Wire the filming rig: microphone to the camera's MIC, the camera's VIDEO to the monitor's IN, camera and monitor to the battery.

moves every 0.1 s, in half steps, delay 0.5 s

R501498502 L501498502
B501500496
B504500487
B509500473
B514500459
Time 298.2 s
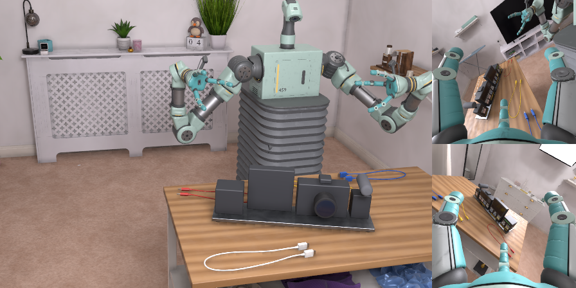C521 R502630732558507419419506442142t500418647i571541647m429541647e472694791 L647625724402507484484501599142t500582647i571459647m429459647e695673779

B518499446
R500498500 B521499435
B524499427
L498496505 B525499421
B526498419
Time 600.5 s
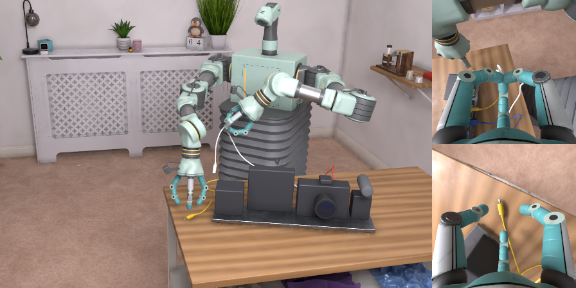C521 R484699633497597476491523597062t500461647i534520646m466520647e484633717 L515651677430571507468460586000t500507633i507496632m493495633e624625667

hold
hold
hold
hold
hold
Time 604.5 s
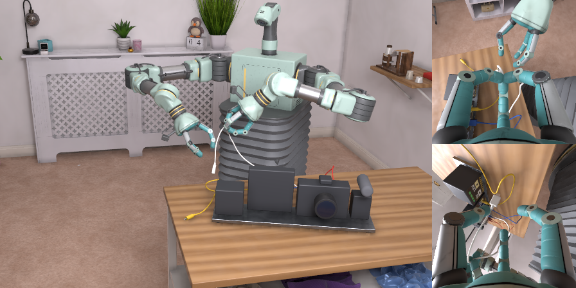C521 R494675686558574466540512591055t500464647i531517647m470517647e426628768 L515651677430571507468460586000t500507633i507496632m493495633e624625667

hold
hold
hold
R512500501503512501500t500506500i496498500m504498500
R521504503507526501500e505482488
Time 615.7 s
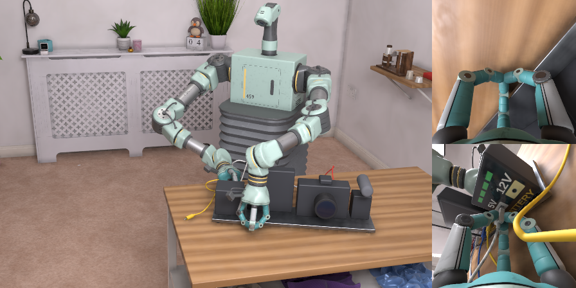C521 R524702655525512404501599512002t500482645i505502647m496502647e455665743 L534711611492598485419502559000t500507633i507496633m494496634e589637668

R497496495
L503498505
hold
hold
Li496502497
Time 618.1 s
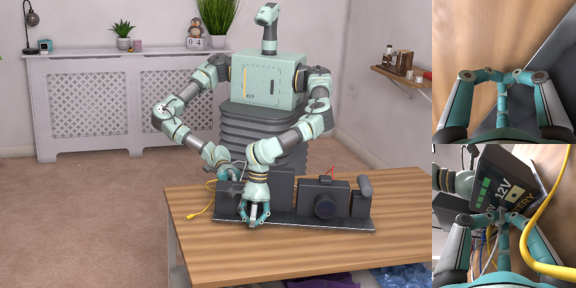C521 R524702652526519405502598520002t500483644i505503647m496503647e454661740 L535710614492598484419503559000t500505632i508497633m498495633e592636667

Lt500485487i478511479m519513478
Lt500485488
Lm519513479
hold
Lt500484488i478511480m520513479
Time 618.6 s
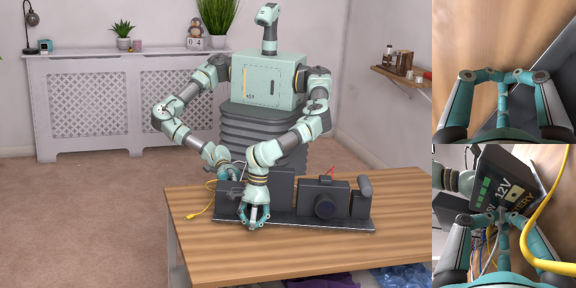C521 R524702653525519405501598520002t500483644i505502647m496503647e454661741 L535711611492599485419502559000t500506632i507498632m497496633e589637668

Lt500486489i480510482m518512481
Rt500517491i474485479m526485479 L501488502t500489490i483508484m515510483
R499494503500500500500t500499500i499500500m501500500 L501472502t500500495i494502492m504503492
R499494503502500499500t500499500i501500500m499500500 L500450500t500512501i507495499m490495499
R501494502504500500500t500498500i502500499m498500499 L500428500t500516502i513492501m485492501
R502496504506500499500t500497500i502500499m498500499e502482490 L502408499t500513503
R503496505508500498500t500491501i509504499m490504499 L501390497t500506501i507496502
R502494513510500497500t500481501i523512497m476512497 L501378497t500501500i502498501
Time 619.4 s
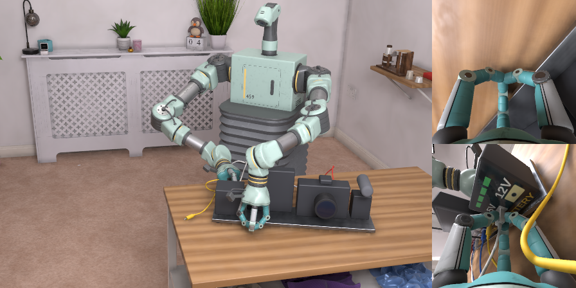C521 R524702653525519405501598520003t500482644i506503648m496503648e454661741 L534711610492599485419503559000t500506631i507498632m497496632e589636668

R500494522513500498500t500479502i529516496m469515496 L499372498t500499500m499500500
R497488535513500498500t500487501i517510499m480510499 L498372501500496500500i499500500m500501500
R494478552513500496500t500497501i506504501m493504501 L495376507500492500500i499500500
R488466571518500491500t500503500i499499501m502499501 L490386521503484501500m501501500
R480452590523500488500t500505500m503499501 L482398536505476502500t500499500
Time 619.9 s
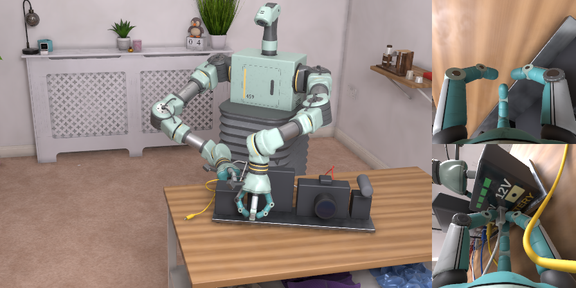C521 R524701653525522406502597523019t500475645i512507648m489508647e453658740 L534696609492599485419503559027t500522633i519491632m482489633e590626667

R466438604528500484500t500505500 L471414559506462504500i499500500m501501500
R453430612532500480500t500503500 L458434583508448503500
R432426616537500475500e409392583 L448454606508436503500
R415428613539500474500 L438470627511426504500e483484506
R398432610540500473500 L429484640511420504500
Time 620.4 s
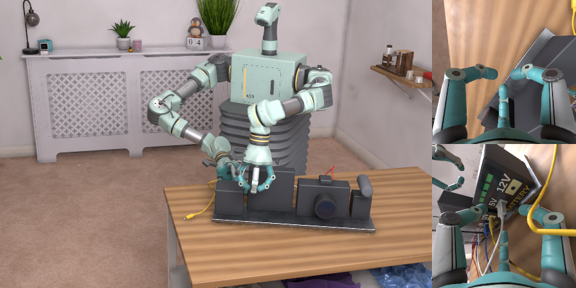C521 R523699661526530408505594532060t500461647i532518646m468518646e447653743 L533672610492599485416502555026t500521633i518490633m482489633e589612668

R388436607540500473500 L425492651513414503500
R383438602540500473500 L422498654513412503500
R381440603540500473500 L421498657513410503500
R397444589535500476500e474378651 L433502636511420504500
R425456564524500481500 L454506596508440503500
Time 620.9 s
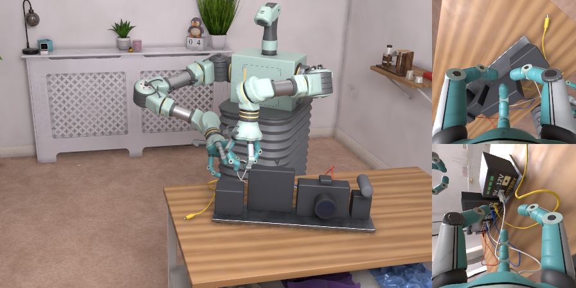C521 R511686683531546417518583553056t500464647i532518646m469518647e430633759 L524661627495599488402498520024t500520633i517490632m483490633e588605670

R451468540515500486500 L475508557505460502500
R468478525511500490500e507448537 L486510531504474500500
R474484520510500493500e510450524 L492510524503478501500
R474484520509500496500e509456522 L492510524503480501500
R473484522509500496500e508468525 L490510525503480501500
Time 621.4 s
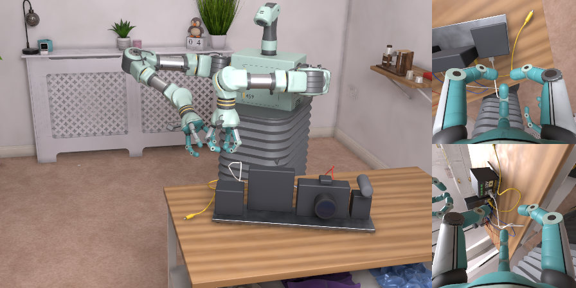C521 R490676703540560431530563572056t500464647i532518646m469518647e421610790 L509661656499600494407497464024t500520633i517490632m483490633e579606672

R475484521509500496500e502484530 L490510525503482501500
R475486521509502496500e499498534 L490510525503482501500
R474484524508500494500e496510542 L492516524503478501500
R469480531512500492500e491534558 L490524525503472501500
R463476538513500491500e490552570 L490534525504468500500
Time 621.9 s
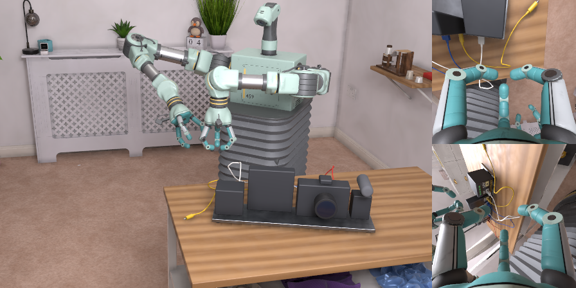C521 R483672708544562435534555576056t500464647i532518646m469518647e422601798 L506664663499600496415497447024t500520633i517490632m483490633e577608673

R459472543517498489500e488566575 L490540525504464500500
R457474544516498488500e492566569 L493548521504464500500
R458474541516498488500e496554555 L497552513504464498500
R470480530 L501542506502474499500
R485486519
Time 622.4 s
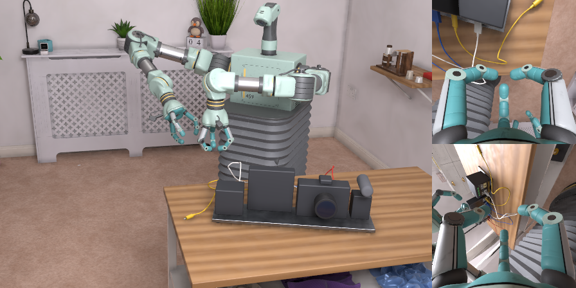C521 R476670713546564439537549579056t500464647i532518646m469518647e421604809 L504667667499600498424498435024t500520633i517490632m483490633e574612673

L503510501
L503500501
hold
hold
hold
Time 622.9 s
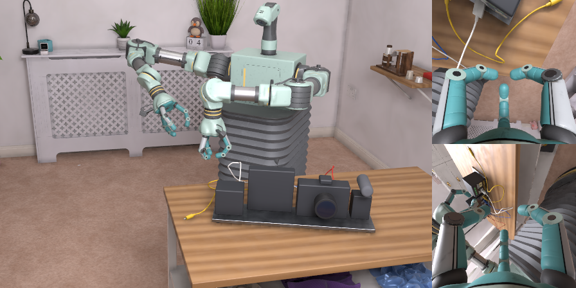C521 R468665721551566446539538584056t500464647i532518646m469518647e420613820 L502677671500600500441501420024t500520633i517490632m483490633e573619672

hold
R504498500 L504498498
hold
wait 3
L510522502
L518548500
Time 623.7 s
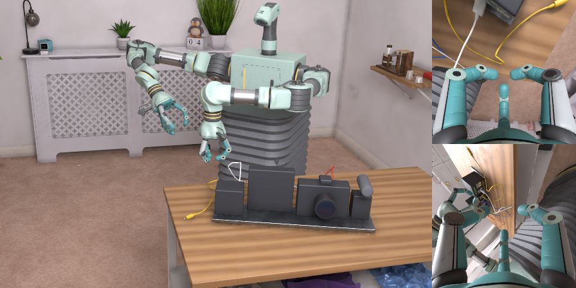C521 R468665721551567446539538584056t500464647i532518646m469518647e420614820 L502677670500600500441500419024t500520633i517490632m483490633e573619672

L527582500
R504496500 L529600499
L524594499
L518578500
L512552501
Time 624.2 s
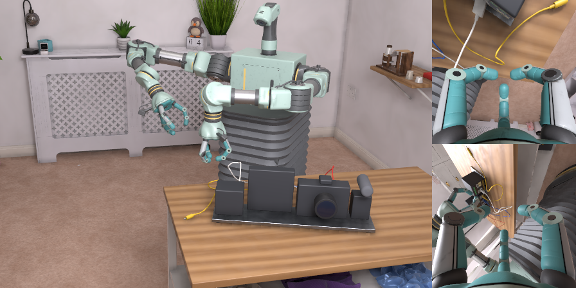C521 R468665721551567446539538584056t500464647i532518646m469518647e420614820 L503680670500600500441500419024t500520633i517490632m483490633e574621672

L507534501
L503518501
L503508501e499520503
Le496510502
hold
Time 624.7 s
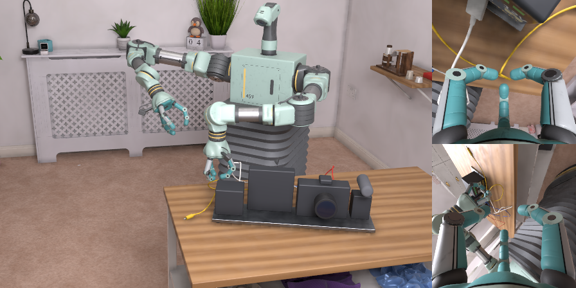C521 R468665721551567446539538584056t500464647i532518646m469518647e420613820 L507697670500600500442500419024t500520633i517490632m483490633e577632671

hold
hold
Lt500495500i496502500m504502500
hold
Lt500496500i496502500m504503500
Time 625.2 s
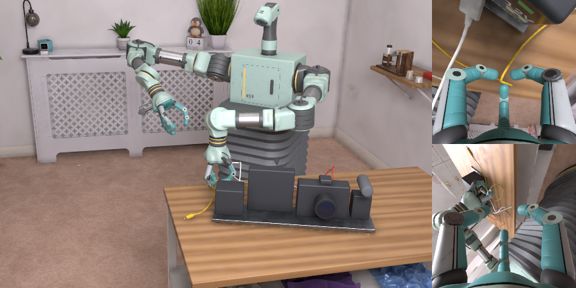C521 R468665721551567446539538584056t500464647i532518646m469518647e420614820 L507700670500600500442500419024t500520633i517490632m483490633e577635671

Lt500496500i496502500m504503500
Lt500496500i496502500m504503500
Lt500496500i496502500m505502500
Lt500496500i495502500m505502500
Lt500496500i495503500m505503499
Lt500495500i495503500m506503499
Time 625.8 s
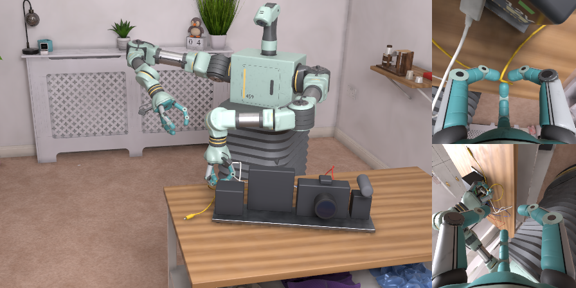C521 R468665721551567446539538584056t500464647i532518646m469518647e420614820 L507700670500600500442500419015t500515633i514492633m487492633e577635671

Lt500495500i495503499m506503498
Lt500495500i498501499m507503498
Lt500496497i493504495m508504494
Lt500489492i484510487m516509486
Lt500484486i478514478m523513477
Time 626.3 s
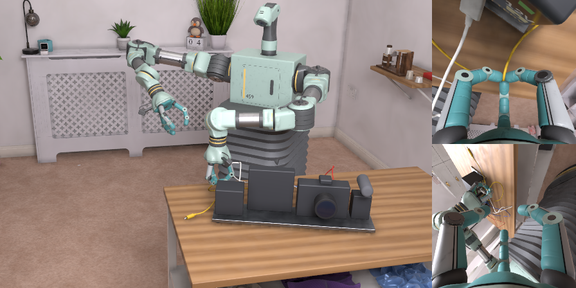C521 R468665721551567446539538584056t500464647i532518646m469518647e420614820 L507700670500600500442500419004t500509633i509495634m491496634e577635671

Lt500482485i476515476m525514474
Li477514478
hold
Lm524513475
hold
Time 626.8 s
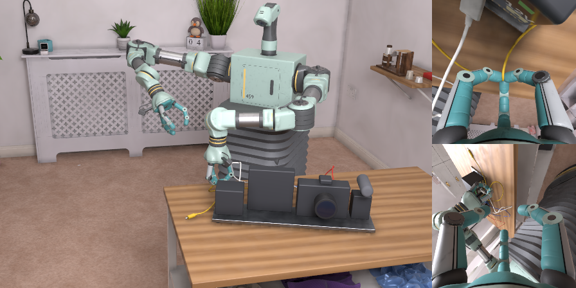C521 R468665721551567446539538584056t500464647i532518646m469518647e420614820 L507700670500600500442500419001t500507634i507495634m492496635e577635671

hold
L499492503
L498486505
L495476509499504503500
L493466512498510505500i479514479
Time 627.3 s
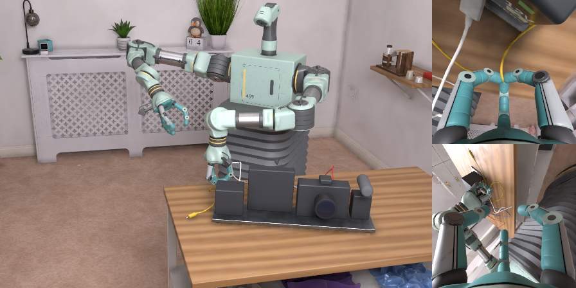C521 R468665721551567446539538584056t500464647i532518646m469518647e420614820 L507700670500600500442500419000t500506633i506495633m493496635e577635671

L489452519499520512500
L487438524499530516500
L486426529498544523500
L486416534496556529500
L492410533492564533500
L499408534491570536500
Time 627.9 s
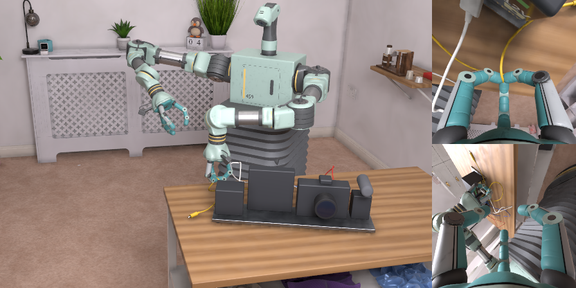C521 R468665721551567446539538584056t500464647i532518646m469518647e420614820 L506696671499600500439499421000t500506633i506495633m493496635e577632671

L509408531487570538500
L518408527483572537500
R505498497 L527412522481570538500
R510500493 L534414519477568538500
R520504481503500501500e496494464 L542420513476564537500
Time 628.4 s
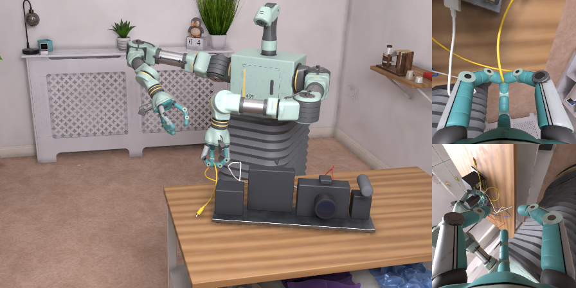C521 R468665721552567446539538584056t500464647i532518646m469518647e420614820 L502682677482598500418485444000t500506633i506495633m493496635e584626668

R531508469e494494447 L547424506473560536500
R544514454504500503500e494492420 L552432497472554534500
R556518441504500504500 L555438490471550532500e595510502
R566522430 L558444487470548530500
R572524424504500504500e510474370 L561448483472546529500
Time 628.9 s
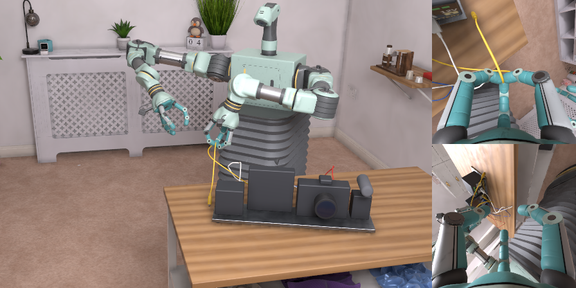C521 R469665720552567446539538584056t500464647i532518646m469518647e420613818 L505665681459591503409459490000t500506633i506495633m493496635e600622666

R575524421504500504500e518480364 L558452482473542527500
R575524421504500504500e525480365 L552456483475536526500
R575524421504500504500e535484362 L541464489479528521500
R573524422503500505500 L531472491484522517500
R569522428503500505500 L520482495491514509500
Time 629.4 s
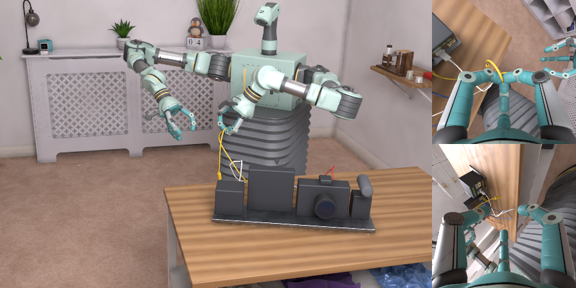C521 R477669710550569448538536585056t500464647i532518646m469518647e420609800 L515652680441580504424442530000t500506633i506495633m493496635e618623666

R562520436503500505500 L511490499496508504500
R550516448
R539512461 L501496502
R523506475501502502500
R513502489
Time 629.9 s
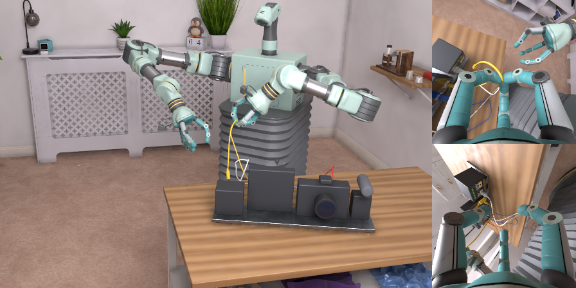C521 R491674694548573451537534586056t500464647i532518646m469518647e426606775 L523645677430571507443438554000t500506633i505495633m493496635e631625669

hold
R503498501500500500500
hold
hold
R502498504
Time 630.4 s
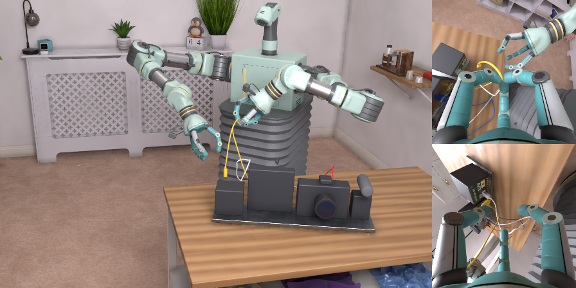C521 R500678685547574452536533587056t500464647i532518646m469518647e431605763 L524644677430571508444438556000t500506633i505495633m493496635e631625669

hold
hold
L500498504
hold
hold
